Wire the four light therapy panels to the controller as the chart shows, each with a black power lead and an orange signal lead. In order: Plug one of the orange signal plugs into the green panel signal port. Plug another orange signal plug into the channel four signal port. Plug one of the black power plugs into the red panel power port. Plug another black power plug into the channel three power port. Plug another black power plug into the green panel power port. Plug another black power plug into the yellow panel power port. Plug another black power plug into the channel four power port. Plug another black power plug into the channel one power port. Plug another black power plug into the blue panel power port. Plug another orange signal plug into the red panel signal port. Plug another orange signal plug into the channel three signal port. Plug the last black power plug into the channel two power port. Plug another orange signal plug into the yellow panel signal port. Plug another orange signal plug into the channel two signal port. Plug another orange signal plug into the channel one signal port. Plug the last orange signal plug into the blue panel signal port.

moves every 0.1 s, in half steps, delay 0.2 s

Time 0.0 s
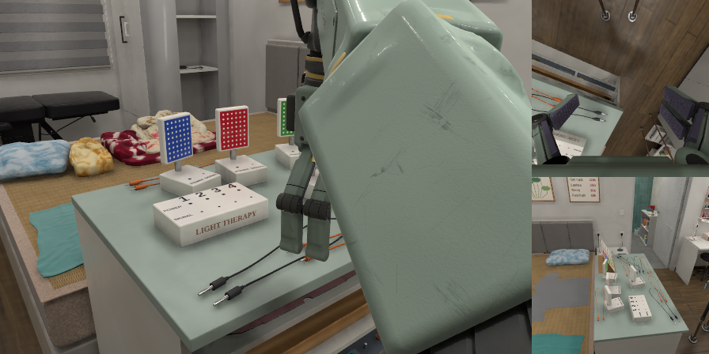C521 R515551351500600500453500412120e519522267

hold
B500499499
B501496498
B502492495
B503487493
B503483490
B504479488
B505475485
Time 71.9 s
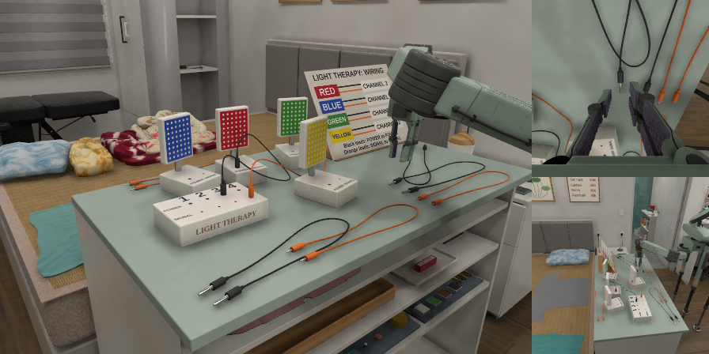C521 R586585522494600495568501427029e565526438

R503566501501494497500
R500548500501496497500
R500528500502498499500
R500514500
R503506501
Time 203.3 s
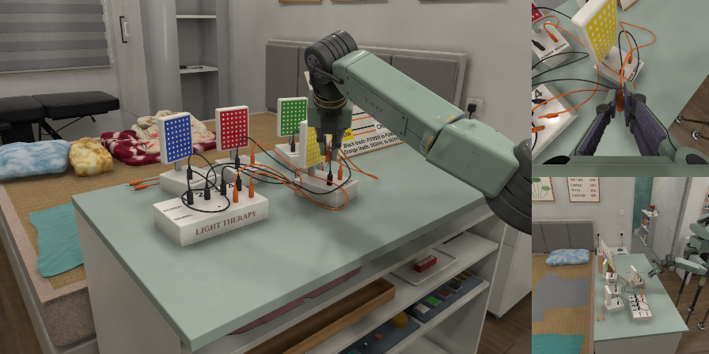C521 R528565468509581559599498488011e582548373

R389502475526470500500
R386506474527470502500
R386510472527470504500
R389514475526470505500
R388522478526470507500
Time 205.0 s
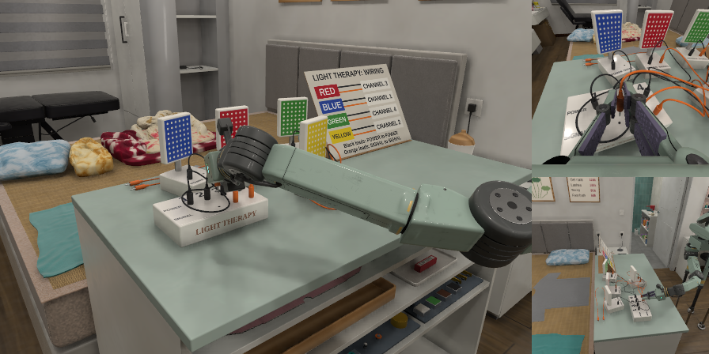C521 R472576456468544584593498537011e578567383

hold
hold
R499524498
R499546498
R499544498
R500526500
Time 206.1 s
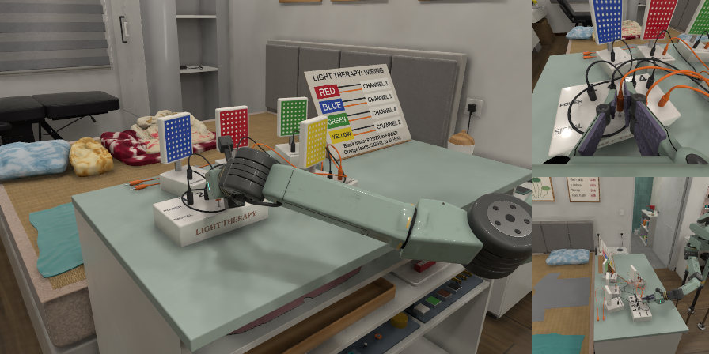C521 R472584456468544584593498537011e578571383

R502508482
R505510479
R505512479
R503512481
R501512487
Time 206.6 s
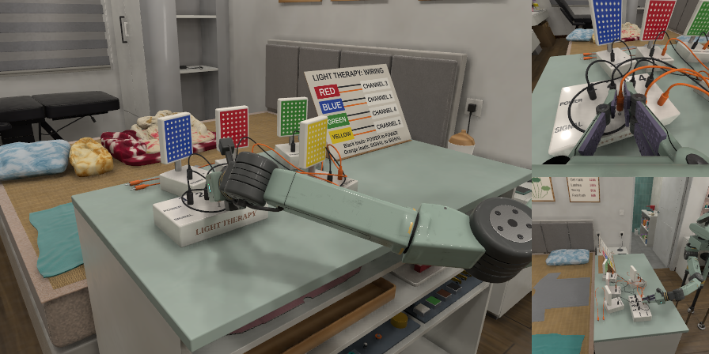C521 R472584455468542585593498537011e579573382

R499512492
R497518493
R497522493
R497526493
R498528494495498498500
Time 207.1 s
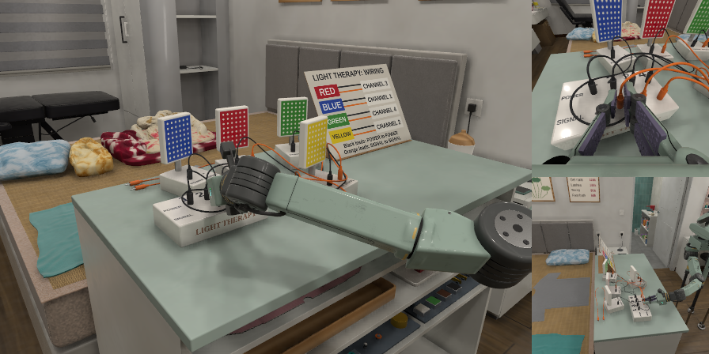C521 R473585453468542585593498537011e580574381

R498532494
R497530499
R497524503
hold
hold
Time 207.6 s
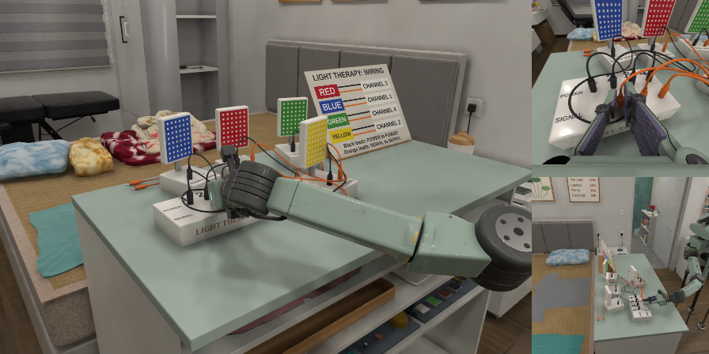C521 R473587453467542585593498537011e580575380

R498512501
R499504498497500499513
R499502498497500499500
hold
hold
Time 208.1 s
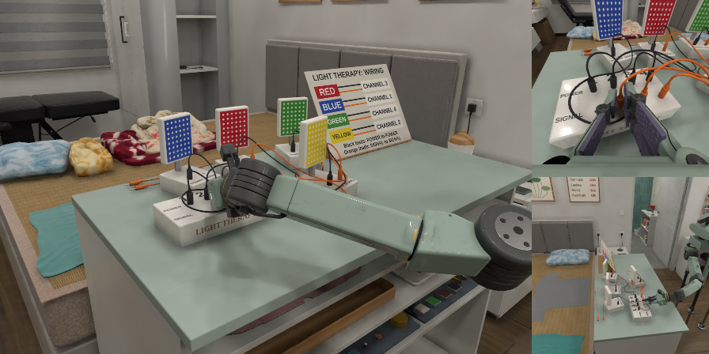C521 R473587453467543584593498537011e580574380

hold
hold
R501498497
R507490484
R513480467
R521466444497502499503
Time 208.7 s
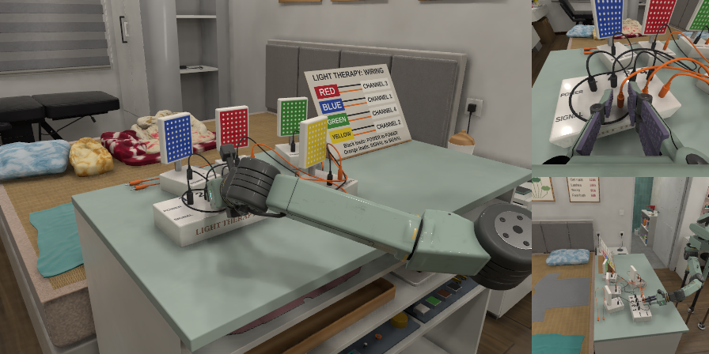C521 R473587453467544584593498537024e580574380

R529454437495508498500
R538442455488516496500
R544438487483522496500
R550446528481524495500
R554462556479524495500
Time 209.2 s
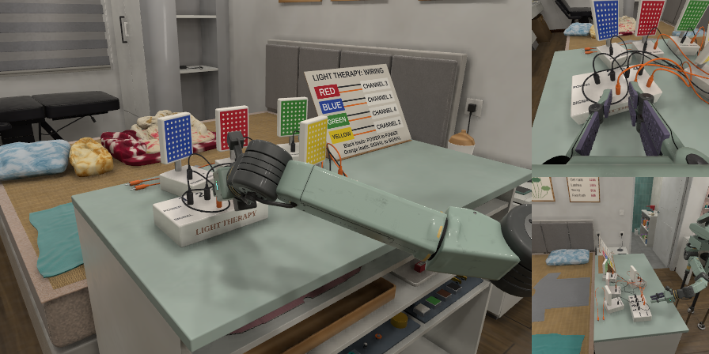C521 R480577440472548583595498532027e583568371

R557474574479524495500
R555482575479524495500
R545488560484520498500
R531494541489514500500
R516498519
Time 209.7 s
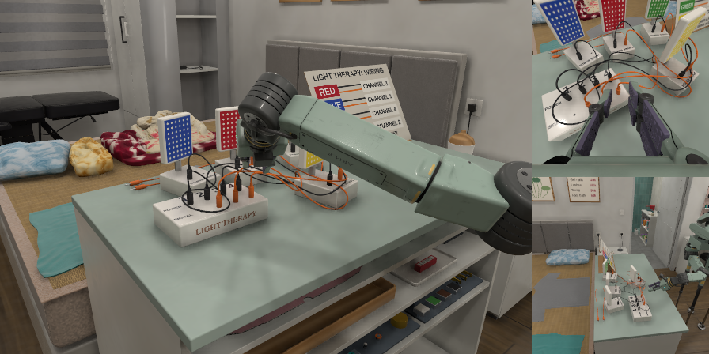C521 R493567454492564577599498512027e579556378

R505498507497502499500
R500500500
hold
hold
hold
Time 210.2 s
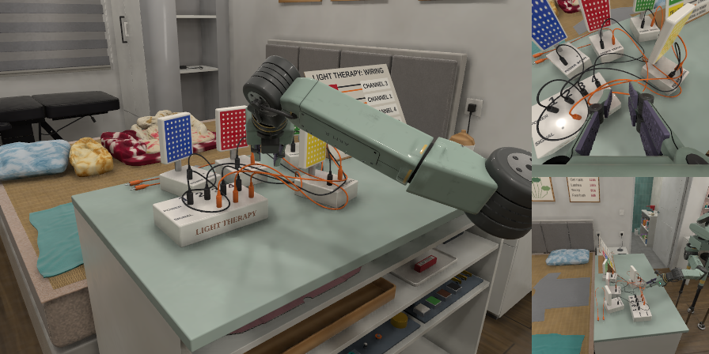C521 R498566459497568573600498506027e578554381

hold
R499500498
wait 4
B502503500
B504507500
B506510500
B507514500
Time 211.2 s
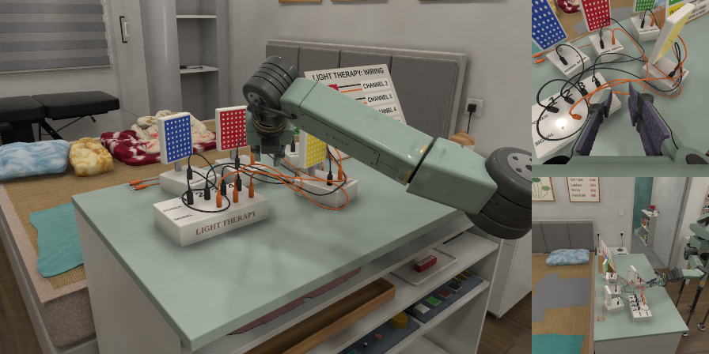C521 R497566459497568573600498506027e578554381

B509517500
B511521500
R498502501 B513524500
B514527500
B515529500
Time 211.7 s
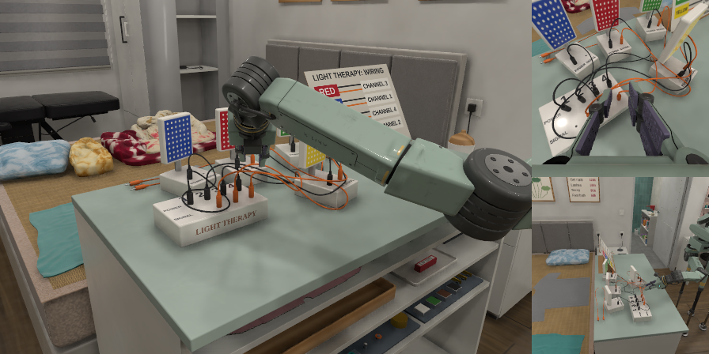C521 R488566458497568573600498506027e569554379

B517533501
B518535501
B519537500
B521539500
B521540500
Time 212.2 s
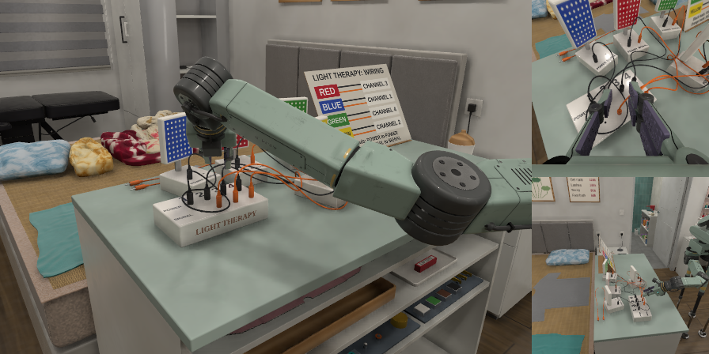C521 R470566454497568573600498506027e551554376

B522542500
B522543500
B523545501
B524545501
B525546500
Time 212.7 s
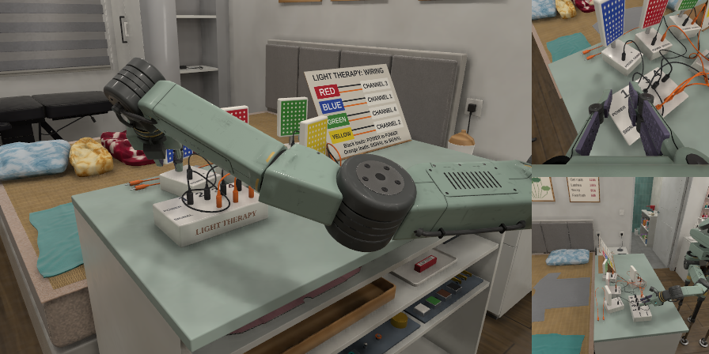C521 R446566450497568573600498506027e527554371

B524545500
B523545500
B524546500
B524546500
B523544501
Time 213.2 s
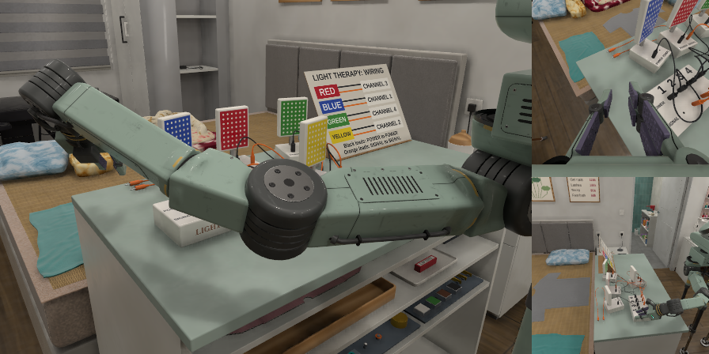C521 R419566445497568573600498506027e500554366

B522543501
B521541500
B520539500
B519536500
B519535500
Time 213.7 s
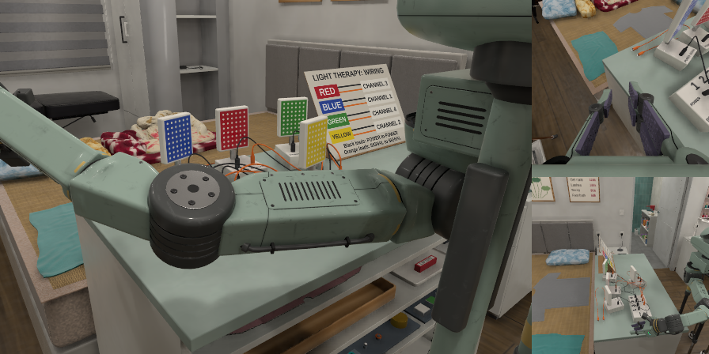C521 R392566439496568573600498506027e474554361

B518533500
B516531501
B514528501
B512524500
B511520500
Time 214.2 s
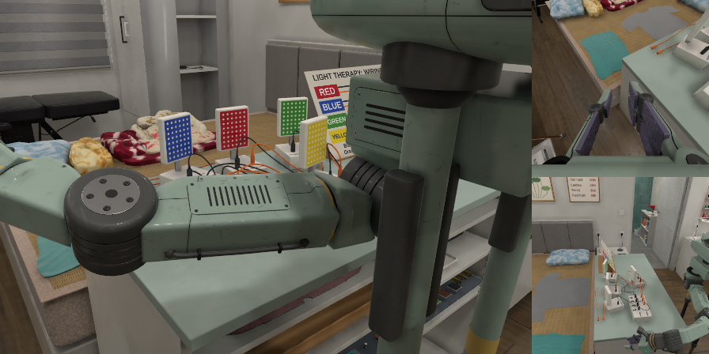C521 R372566436496568573600498507027e453554357

B510517500
B508514500
B505511500
B503507500
B502504500
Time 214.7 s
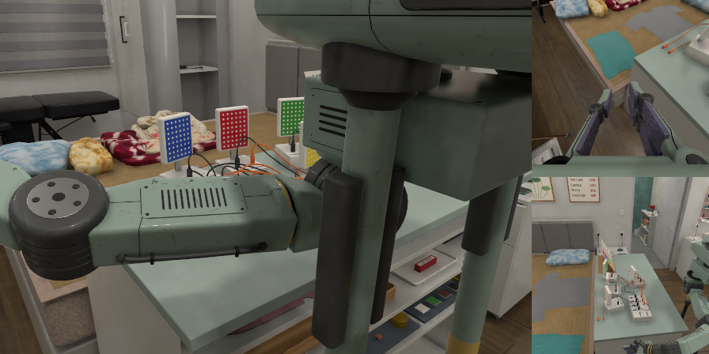C521 R360566433496568573600498507027e442554355

hold
hold
hold
hold
hold
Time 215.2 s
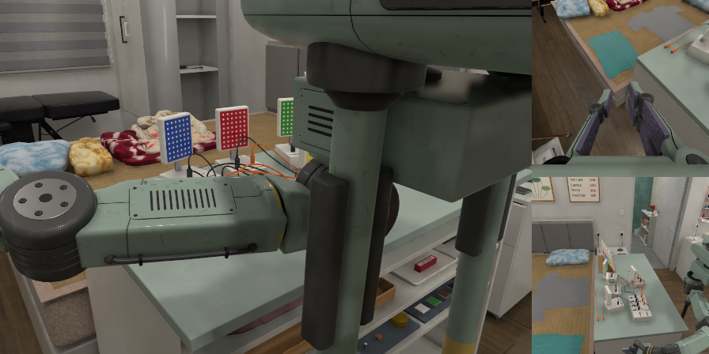C521 R358566433496568573600498507027e439554355

R513498516496504500500
R529494536489510500500
R547490559481518501500
R559492569477522501500
R567494577475524501500
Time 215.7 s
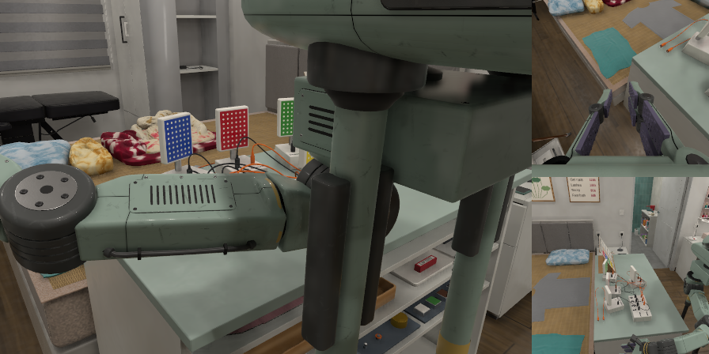C521 R362565438500572570600498502027e439552356

R568496579474524504500
R567498577476524505500
R566502575476524505500
R567506577476524505500
R568506579479524506500
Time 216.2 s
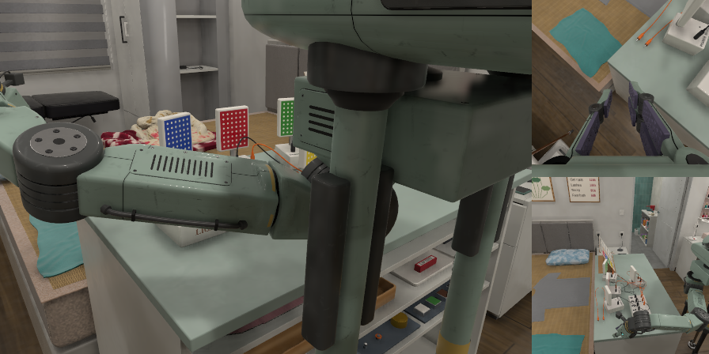C521 R379564458511586551598499480027e437544370

R565508578481524507500
R565510578481524507500
R562514576481522507500
R566518579484524508500
R562526576485524510500
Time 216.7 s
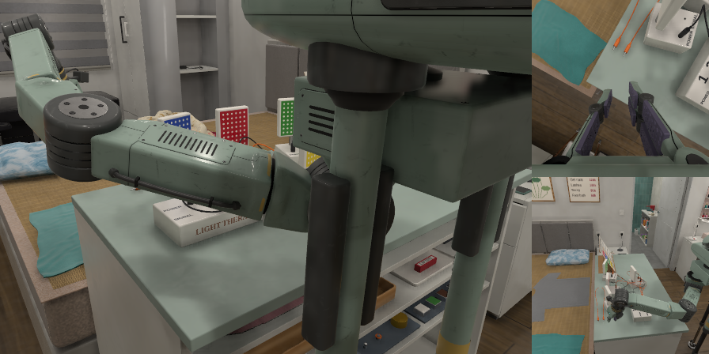C521 R397567479514594530591499459027e437538388

R558534572487524510500
R552550566487524510500
R543564554487522510500
R528560534490518508500
R512546515496512506500
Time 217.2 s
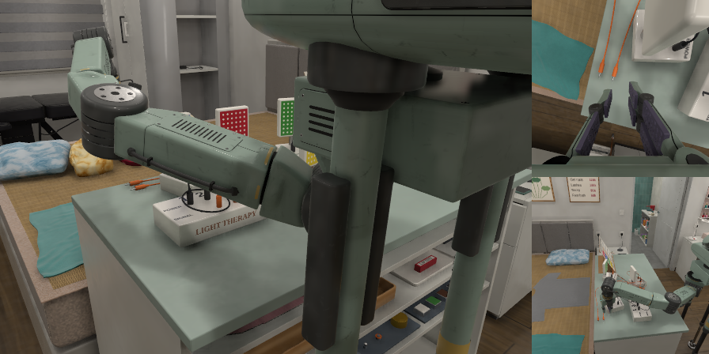C521 R412577498511598514580500440027e440537408

R501524504499506503500
R501508502
hold
hold
R502528516500498500500
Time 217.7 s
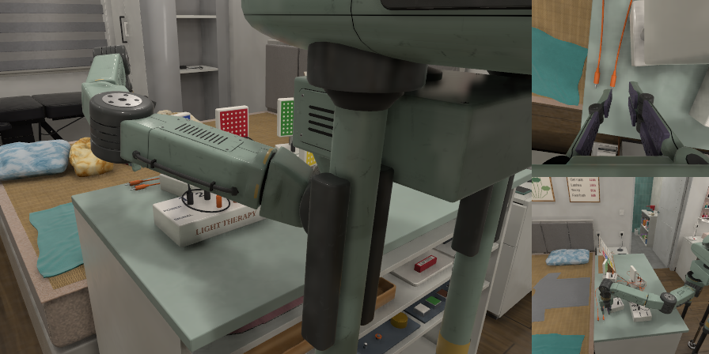C521 R414585502508599509575500434027e441541413

R507556534500494500500
R508570538498492501500
R505564528501492502500
R501548514
R500530504
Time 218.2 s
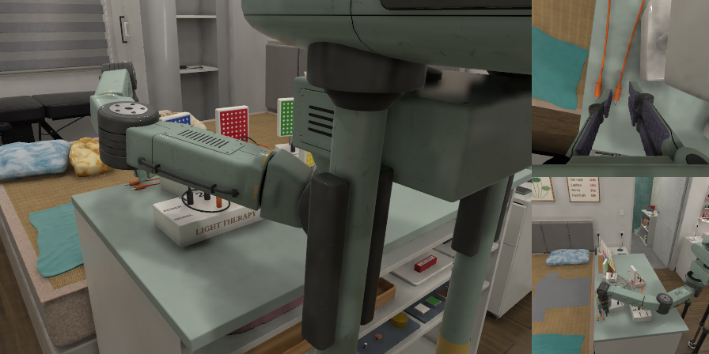C521 R416596508508599509578499437027e442545418

R501514502
R500508500
hold
hold
R500504500500500500473
hold
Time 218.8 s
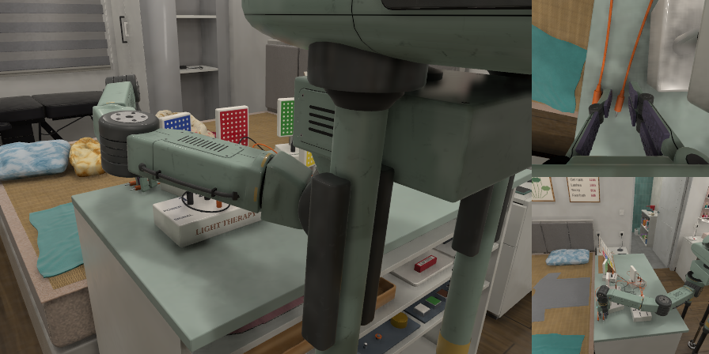C521 R416602509507599510579500438027e441549418

hold
hold
hold
hold
hold
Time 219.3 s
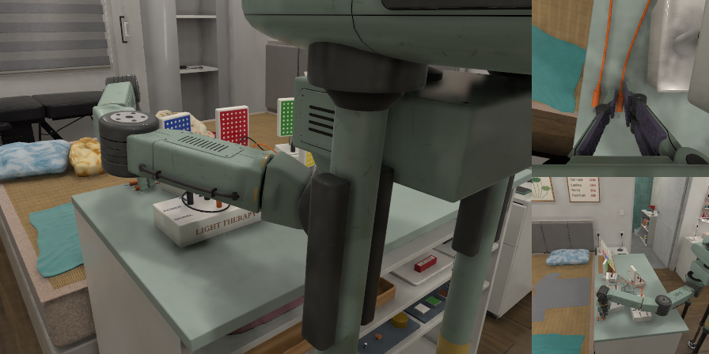C521 R416602509507599510579500438012e441549418

hold
hold
hold
Re501486502
Re504468499
Re507456502
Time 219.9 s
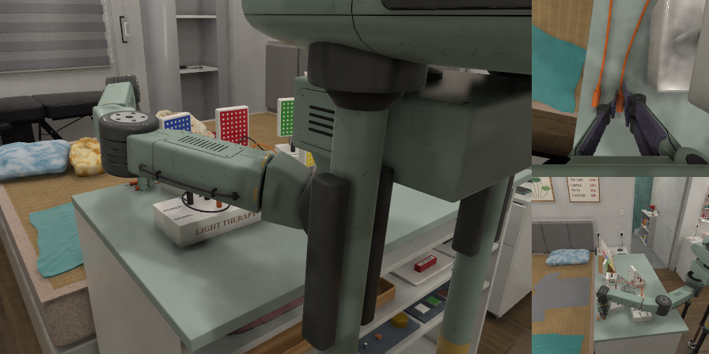C521 R416602509507599510579500438011e441549418

Re510452505
Re514450507
Re516450509
Re518454512
Re520458512
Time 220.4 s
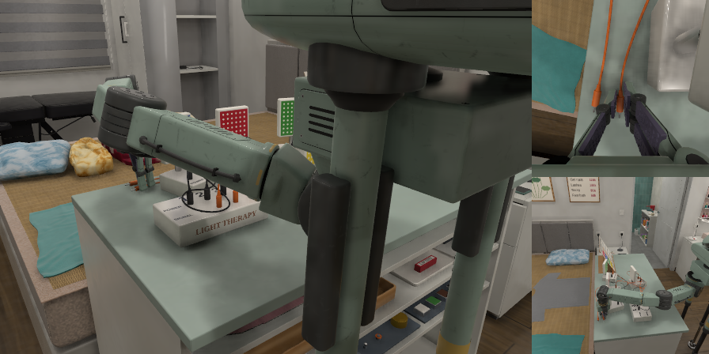C521 R416602509507599510579500438011e444538419

Re520462513
hold
hold
R497478499
R492452497501502497500e496500491
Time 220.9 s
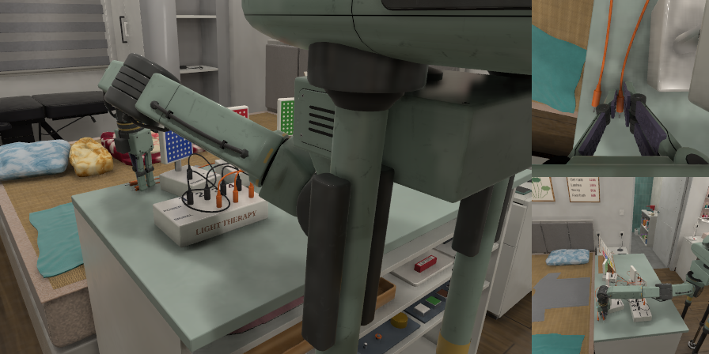C521 R416602509507599510579500438011e448528422

R481424486510508492500e490494474
R477412470518514484500
R487412451522518479500e475492430
R503420432522520474500e468502409
R525440421522520474500e469506394
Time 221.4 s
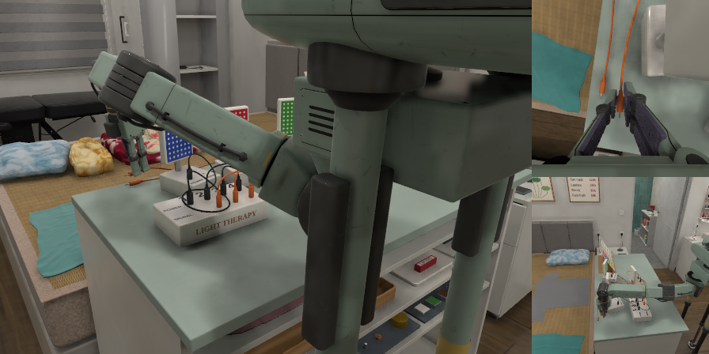C521 R413588506513598516575500434011e447526416

R543450414521520472500e471520383
R559462414521520470500e476530385
R566470416520520469500e485532392
R572476416519518467500e491534396
R576482416519518467500e496544398
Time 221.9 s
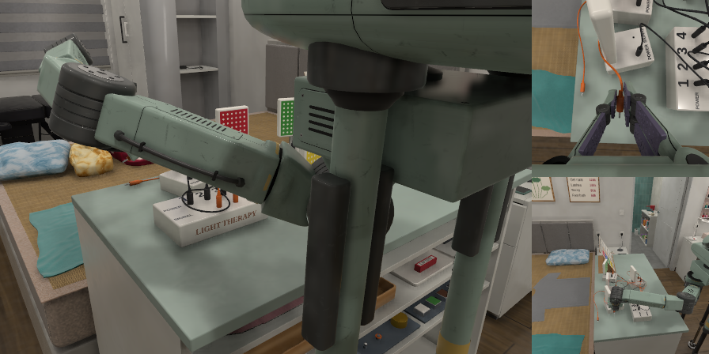C521 R421573486538587531562500422011e439528388

R580488419519518467500e500550408
R585494421518518465500e504558412
R586498425516516464500e509560419
R587504427514516464500
R589516431514516464500
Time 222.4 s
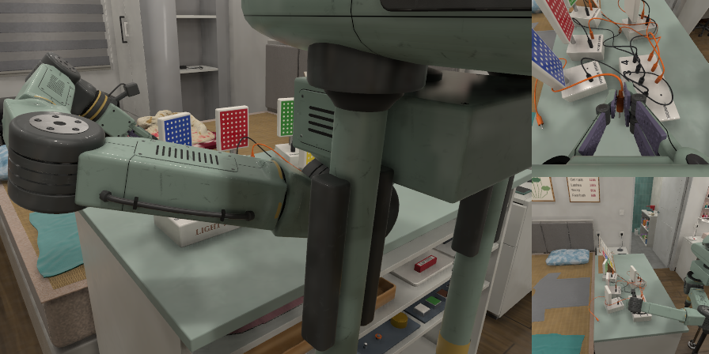C521 R442568465565566537550500413011e440539361

R588528439514514464500
R565536464511512472500e513570463
R543536483507508480500
R520524496
R506510500500502496500
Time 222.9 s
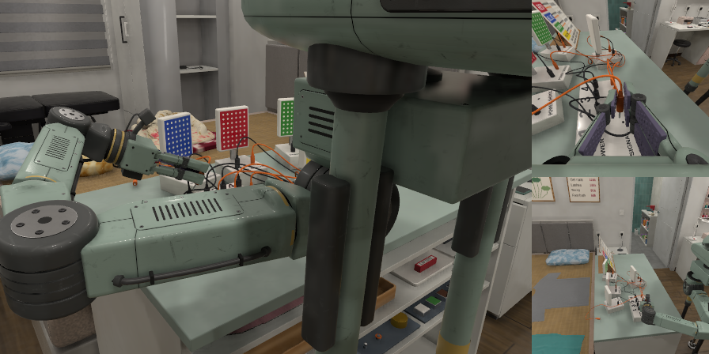C521 R463573449585539535539498408011e444558344

hold
R500500500
hold
hold
hold
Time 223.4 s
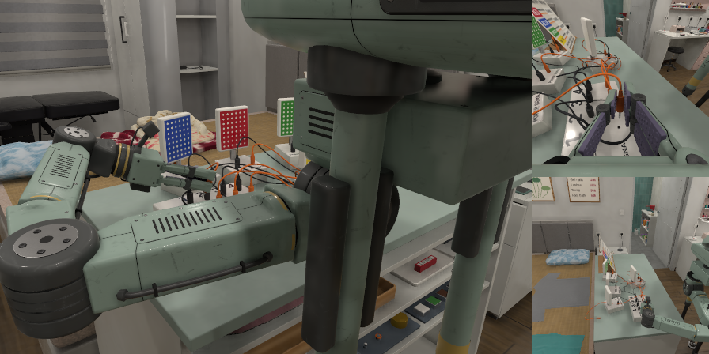C521 R466576449588534534537498407011e444562344

hold
hold
hold
R497522499
R496542500
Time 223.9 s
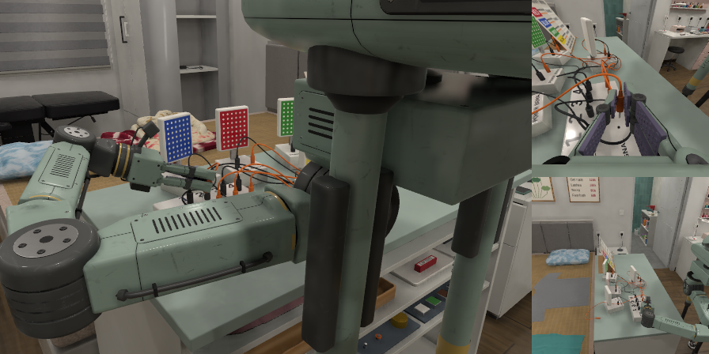C521 R466576449588534534537498407011e444562344

R497540499
R500526500
R500514500
R500510500
R497508499
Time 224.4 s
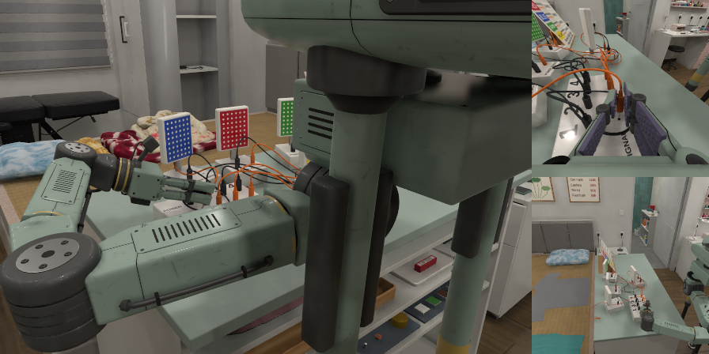C521 R465583449588534534537498407011e444567344

R496506500
R490504497
R486504497499500503500
R485504495
R485506495
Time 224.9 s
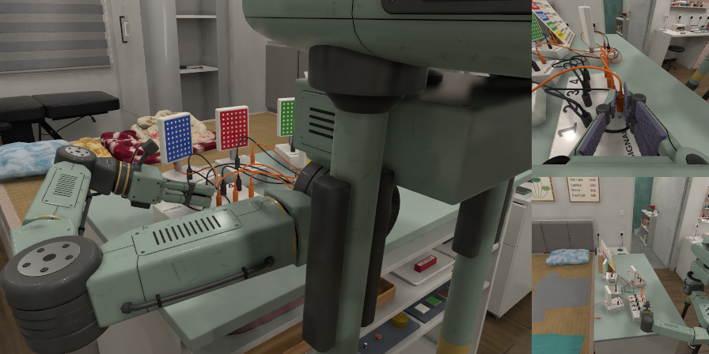C521 R465585449588533534537498407011e444568344

R485506495
R486508497
R488508498
R490508497
R493508498
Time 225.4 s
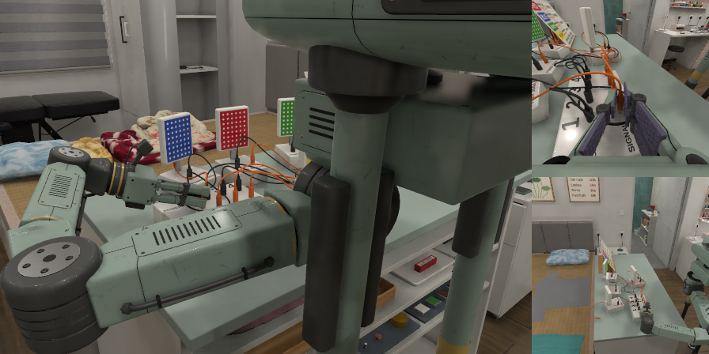C521 R462585448588533534537498407011e444568344

R496510500
R496512500e500494500
R496514500
R496518500
R497520499
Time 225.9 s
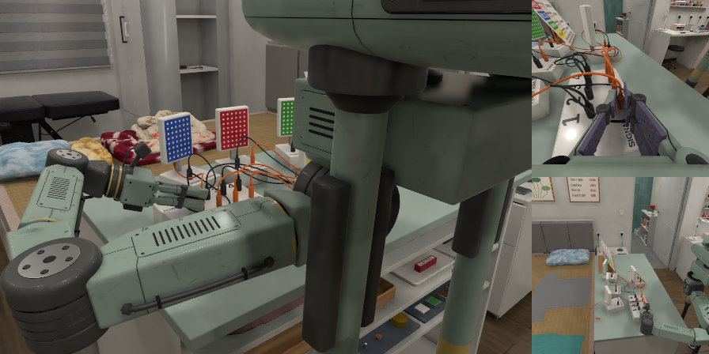C521 R462586448588533534537498407011e444568344

R501516502
R503512503
R505512502
hold
hold
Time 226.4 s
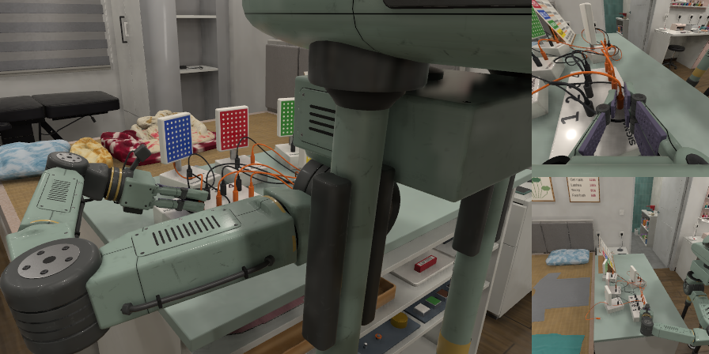C521 R461587448588533534537498407011e444569344

R503508501
R500502500498500501513
hold
hold
hold
R497496499
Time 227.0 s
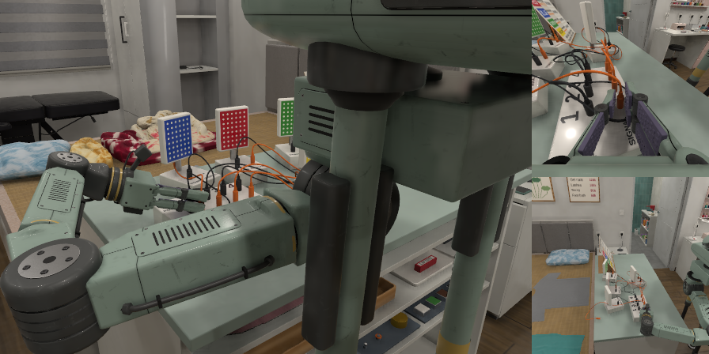C521 R462587448588534534537498407018e444569344

R480490493
R457480485501500502500
R435466476498496507500e497466499
R422454477494492513503e499448496
R423444496490484519503e497430503
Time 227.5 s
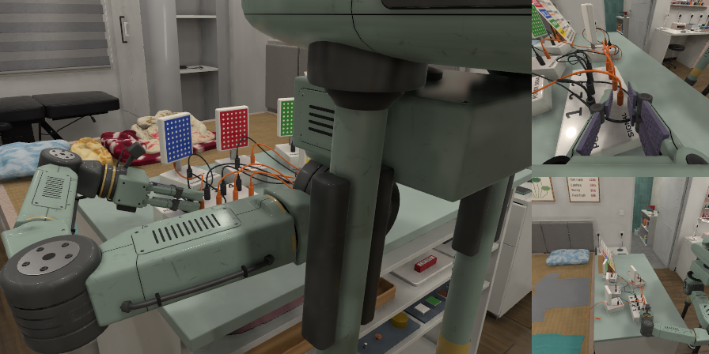C521 R457585446587535534537498407024e444567344

R430440519488480524500
R438444544487476527500
R444458561486474525500
R446472571485472523500e492432544
R450484574484472524500
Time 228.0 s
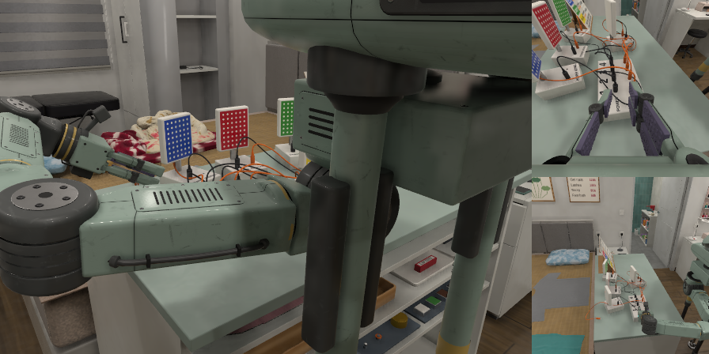C521 R438571447574552542551498414027e443550347

R453492572483470522500
R455498571485470521500
R456500569484468519500
R458504564483466517500
R461506560482466516500e502466549
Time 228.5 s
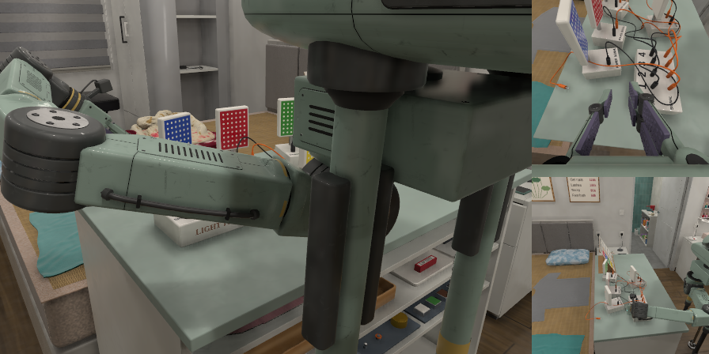C521 R424566465550572548571498430027e441534360

R463508558482468514500e499478552
R465510559481466512500e497488557
R466510556481464512500e495498558
R470512555481464512500e496500560
R472512554482466509500e498500565
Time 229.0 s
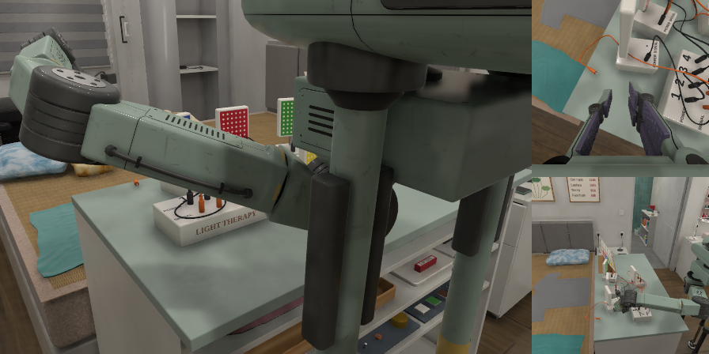C521 R414567481527585546588498453027e441526374

R475514551481466507500e501500568
R477516552481464505500
R482518552481464505500
R488518550483466505500
R495520547482466503500
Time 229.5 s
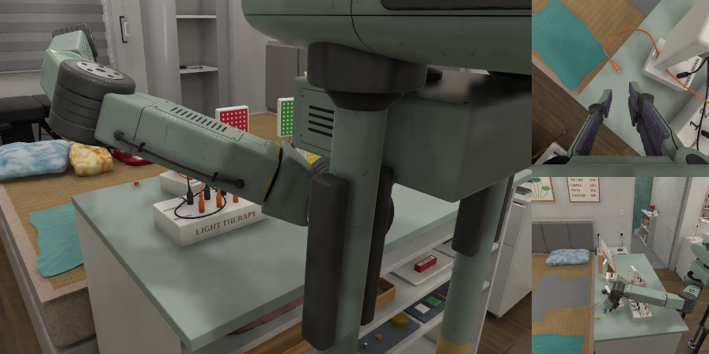C521 R407570495508593536599498483027e441526392

R505524545481464501500
R515528539481464501500
R524532529482466498500
R528538517481464497500
R524540508484466498500
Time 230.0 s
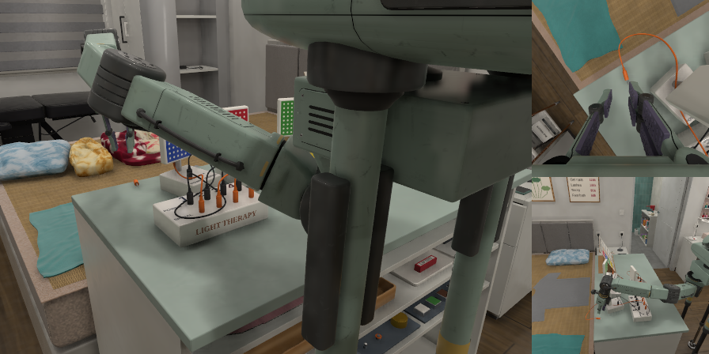C521 R406576507498598520599499515027e446525413

R519534503488474496500
R511524500490482497500
R504512499496490500500
hold
hold
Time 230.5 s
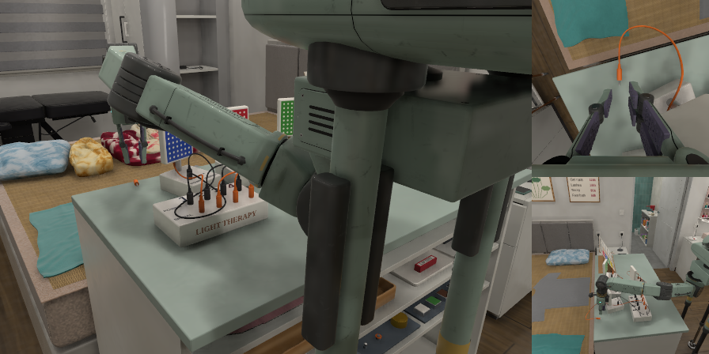C521 R412584509498600506591500541027e449528422

hold
R491530521500504500500
R481558540500506500500
R480574542500508500500
R484568534500508500500
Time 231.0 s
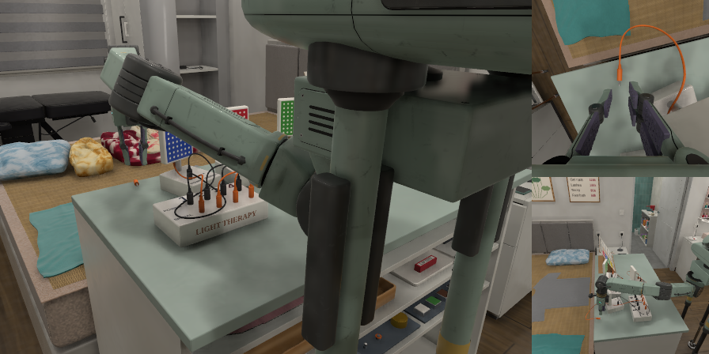C521 R411587510497600506591500541027e449529424

R490548519
R497530508
R498516501503500501500
R500508500
hold
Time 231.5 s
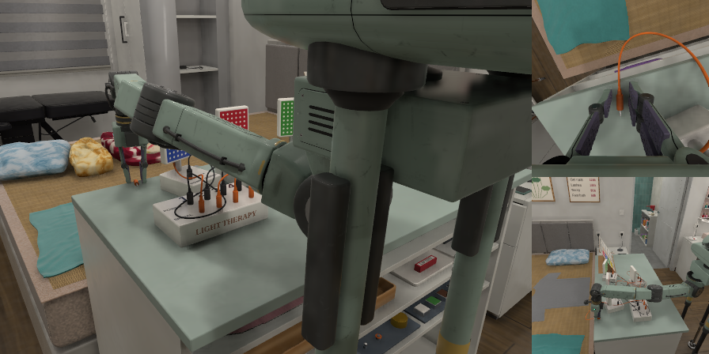C521 R408602518498600505593500537027e451541435

R498504501
R498504501500500500473
hold
hold
hold
